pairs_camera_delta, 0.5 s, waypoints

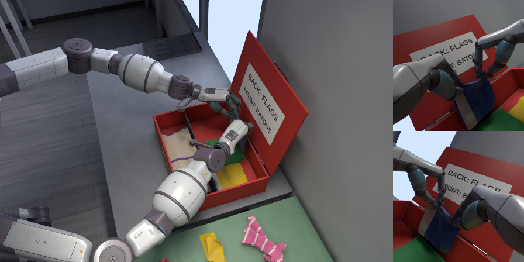R 182 6 1361, 40 5 92, 58 -79 -21, 1, tips 22 44 155, 30 65 156, 6 66 155. L 155 -70 1415, 63 61 47, -76 38 53, 0, tips 23 -46 154, 30 -66 156, 6 -62 155. Base. Camera 1254, 0 -63 -78

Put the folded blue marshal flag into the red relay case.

R: position x=+10 y=+2 z=+7 rotation rx=+0.6 ry=+0.7 rz=-0.6 grip=-1 thumb thumb_x=+0 thumb_y=+16 thumb_z=-4 index index_x=+0 index_y=-11 index_z=-4 middle middle_x=+0 middle_y=-4 middle_z=-2 | L: position x=+10 y=+2 z=+7 rotation rx=-0.1 ry=+1.1 rz=-0.9 thumb thumb_x=+0 thumb_y=-12 thumb_z=-3 index index_x=-1 index_y=+11 index_z=-4 middle middle_x=+0 middle_y=+4 middle_z=-2 | base forward=+0 left=+0 turn_left=+0.0
